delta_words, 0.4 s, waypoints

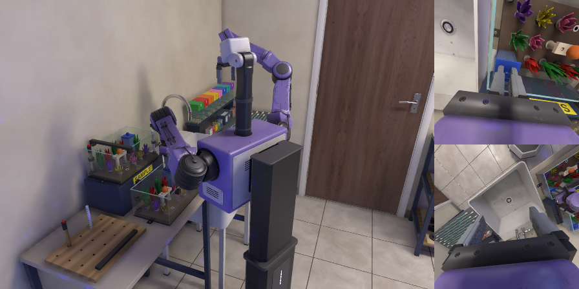R 47 391 1681, 0 100 0, -72 0 -70, 94. L -260 805 1517, 0 100 0, -39 0 -92, 15. Base. Camera 929, 0 41 91, 100 1 0

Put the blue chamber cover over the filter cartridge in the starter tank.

R right 1 L down 4 away 1 tipaway 0 close 5 B500500500
